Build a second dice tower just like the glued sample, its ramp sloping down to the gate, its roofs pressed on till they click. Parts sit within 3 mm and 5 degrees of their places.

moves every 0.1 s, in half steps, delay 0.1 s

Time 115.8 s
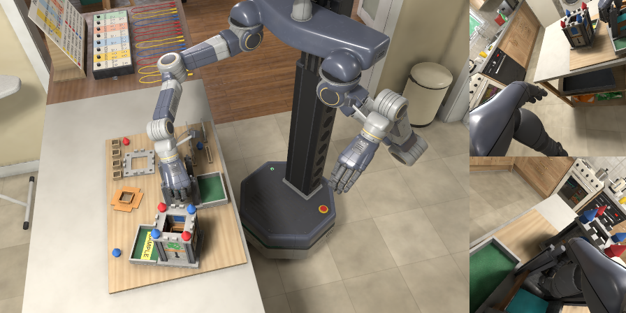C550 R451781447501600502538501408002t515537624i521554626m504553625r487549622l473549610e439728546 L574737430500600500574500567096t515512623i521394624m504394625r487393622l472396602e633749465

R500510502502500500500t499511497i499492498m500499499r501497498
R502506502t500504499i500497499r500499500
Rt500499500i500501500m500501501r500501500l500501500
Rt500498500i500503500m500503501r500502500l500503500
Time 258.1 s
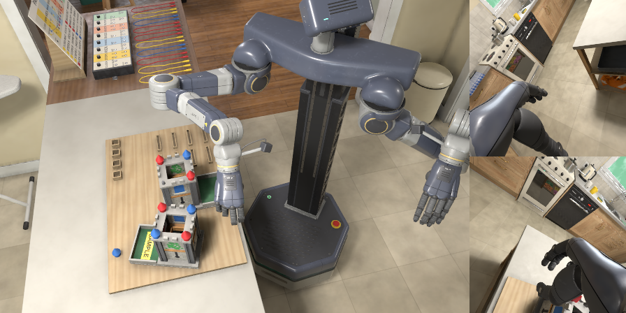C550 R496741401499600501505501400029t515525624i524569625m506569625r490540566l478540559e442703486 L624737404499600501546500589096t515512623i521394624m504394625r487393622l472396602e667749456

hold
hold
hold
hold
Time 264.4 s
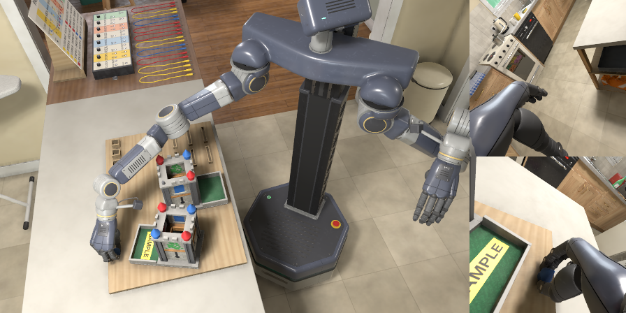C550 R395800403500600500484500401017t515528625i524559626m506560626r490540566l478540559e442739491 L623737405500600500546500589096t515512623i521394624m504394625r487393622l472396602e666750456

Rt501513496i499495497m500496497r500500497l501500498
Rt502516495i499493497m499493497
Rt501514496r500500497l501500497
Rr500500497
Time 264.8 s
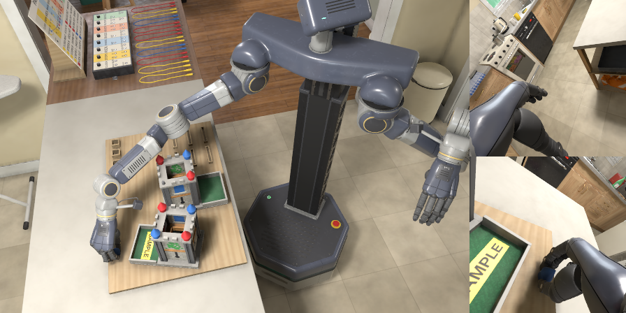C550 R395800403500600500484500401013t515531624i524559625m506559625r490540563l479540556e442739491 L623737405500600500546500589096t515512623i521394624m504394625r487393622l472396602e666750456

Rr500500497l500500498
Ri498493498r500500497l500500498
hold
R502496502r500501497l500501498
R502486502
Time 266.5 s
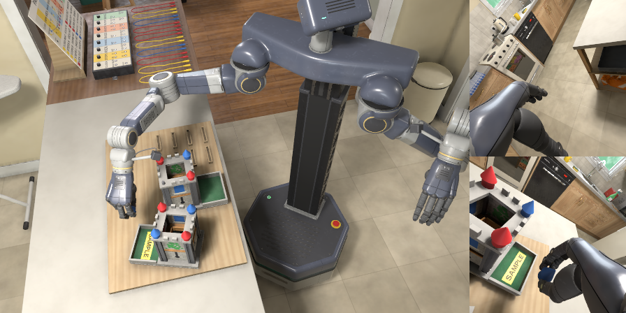C550 R416763425499600497489497401013t515531624i524559626m506559625r490543556l478542551e434728528 L623737405500600500546500589096t515512623i521394624m504394625r487393622l472396602e666750456

R561454562498494500500e509490562
R558460557498494498500e510494552
R553468552498494498500e512496544
R542478545e511496536
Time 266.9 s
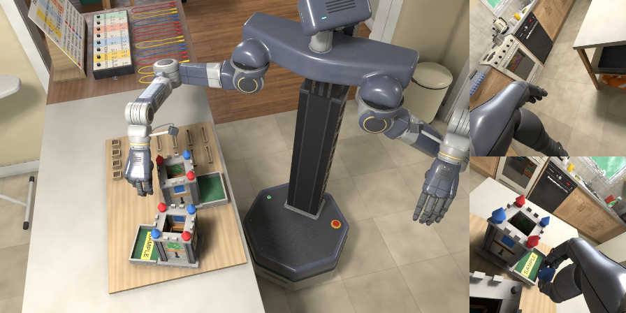C550 R429754437499600495493495400013t515531624i524559626m506559625r490543556l478542551e436726541 L623737405500600500546500589096t515512623i521394624m504394625r487393622l472396602e666750456

R533488535500496498500
R521498521
R512504512
hold
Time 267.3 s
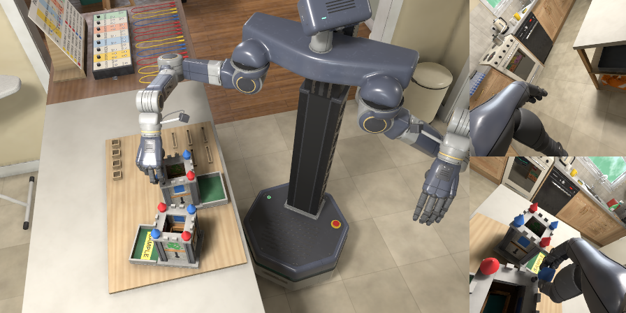C550 R435752444500600495495495400013t515531624i524559626m506559625r490543556l478542551e438727546 L623737405500600500546500589096t515512623i521394624m504394625r487393622l472396602e666750456

R502502502
hold
Ri498492497
hold
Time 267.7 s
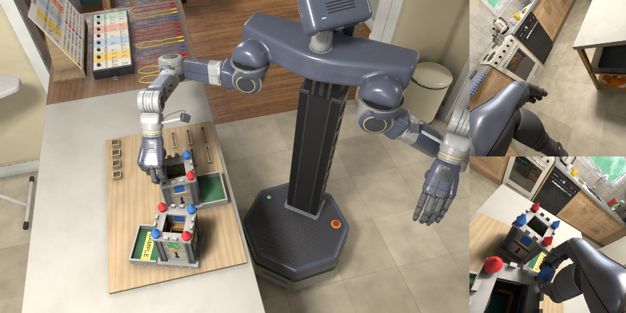C550 R436753444500600495495495400013t515531624i524559625m506559625r490543556l478542551e438727546 L623737405500600500546500589096t515512623i521394624m504394625r487393622l472396602e666750456

R502504500498500502500
R502510500495500503500
R502512502495500503500
R502512502
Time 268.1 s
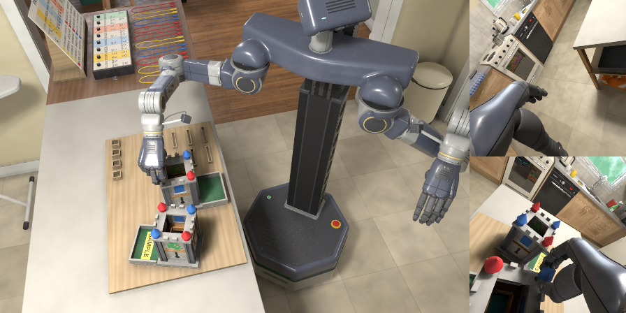C550 R436754444499600493495493400013t515531624i524558625m506559625r490543556l478542551e439729547 L623737405500600500546500589096t515512623i521394624m504394625r487393622l472396602e666750456

R502510502500500502500
R502508502
R500506502
R500506502
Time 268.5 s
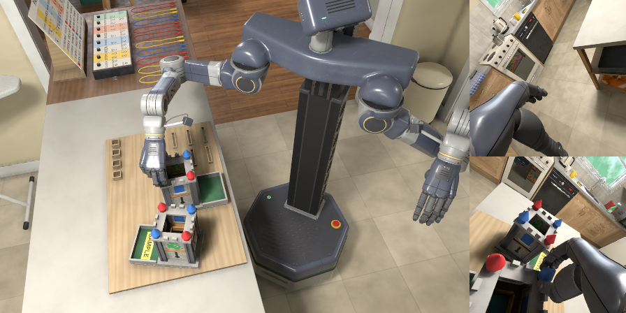C550 R436757444498600493495493400013t515531624i524558625m506559625r490543556l478542551e439731547 L623737405500600500546500589096t515512623i521394624m504394625r487393622l472396602e666750456

hold
hold
hold
R502502502500500502500
R502506502
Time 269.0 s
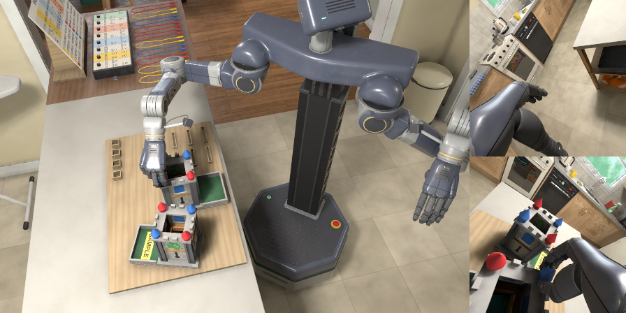C550 R436757444497600493495493400013t515531624i524558625m506559625r490543556l478542551e439731548 L623737405500600500546500589096t515512623i521394624m504394625r487393622l472396602e666750456

R502506502
R502504500t501510498i498494498m501496499
Rt500503499i499498499m500499499
Rt500499500i500501500m500501500
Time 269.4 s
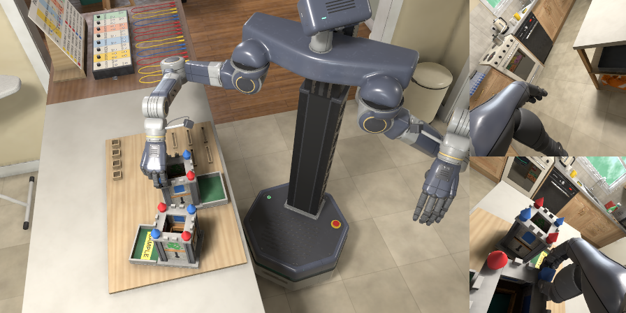C550 R436759444497600493496493400014t514530624i524559625m506560625r490543556l478542551e440732548 L623737405500600500546500589096t515512623i521394624m504394625r487393622l472396602e666750456

R500500502t500498500i500502500m499502500
Rt500497500i500503500m500503500
Rt500495500i500504500m500504500
Rt501491500i500509500m500509500r500498504l501498502
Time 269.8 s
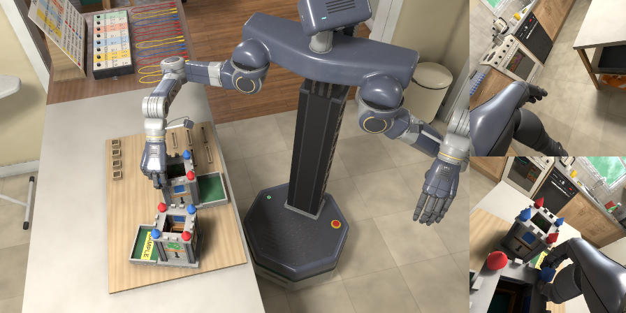C550 R436759444497600493496493400020t514528624i524563625m506563625r490543556l478542551e440732548 L623737405500600500546500589096t515512623i521394624m504394625r487393622l472396602e666750456

Rt501491501m500507500r500499504l501498505
Rt501491501m501504500r500498507l500499504
Rl500499503
Rr500500503l500500502
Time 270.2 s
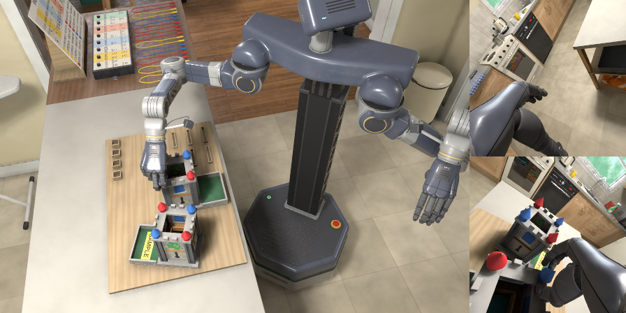C550 R436758444497600493496493400034t515521624i524570625m506570625r490541562l478540555e439732547 L623737405500600500546500589096t515512623i521394624m504394625r487393622l472396602e666750456

Rt500496500r500500502
Rr500500502l501500502
Rr500500502
Rl500500502
Rt500499501r500500501
R499494504502500500500l500500501
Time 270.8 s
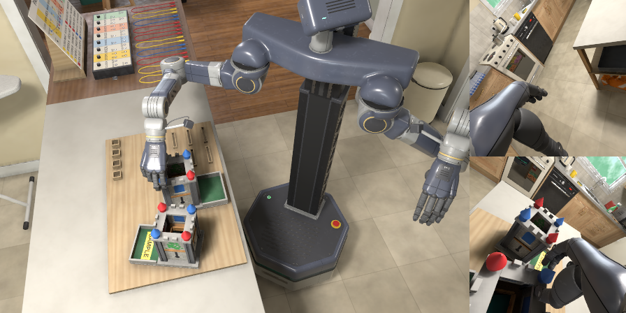C550 R436758444497600493496493400036t515519624i524570625m506570625r490541566l478539559e439731547 L623737405500600500546500589096t515512623i521394624m504394625r487393622l472396602e666750456

R499484504504500499500t500502501i500496500m500496500
R500474502507500497500t500513500i500495500m500495500e490470486
R500472500509500495500t500514500i500495500m500495500e488466484
R500476500507500497500t500507499i500495500m500495500e492476489
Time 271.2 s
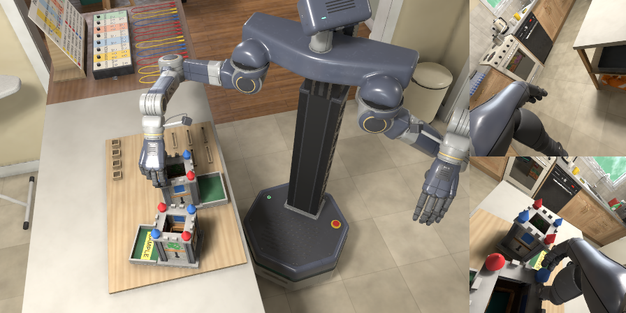C550 R436753444499600499495499400020t515530625i524565625m506565625r490540566l478539560e438726545 L623737405500600500546500589096t515512623i521394624m504394625r487393622l472396602e666750456

R502484502504500499500t500505499i500495500m500495500e495486493
Rt501509498i499495499m500496499r500500499l501500499e498492500
Rt500502500i500498500m500498500r500499500l501500500
R500506502t501507498i499495499m500495498r500500499l500500499
